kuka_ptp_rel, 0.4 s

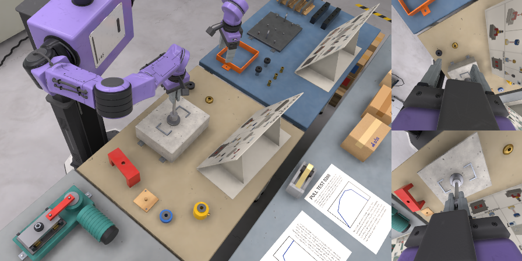R joints 108 16 69 111 -55 -82 -35, 379 14 205, 0 0 -100, 54 84 0, 11. L joints 132 53 47 108 84 91 -124, 484 260 282, 0 0 -100, 64 -77 0, 70. Torso joints 833. Base. Camera 716 -770 1237, -16 54 -82, 91 40 8

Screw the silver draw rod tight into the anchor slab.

R: PTP_REL {A1 7.30, A2 -3.70, A3 -6.13, A4 -0.14, A5 3.79, A6 8.03, A7 39.81}
R: GRIP(0.4)
L: PTP_REL {A1 -0.05, A2 0.08, A3 -0.04, A4 0.10, A5 -0.07, A6 -0.11, A7 0.09}
SET_torso({t1 0.9})
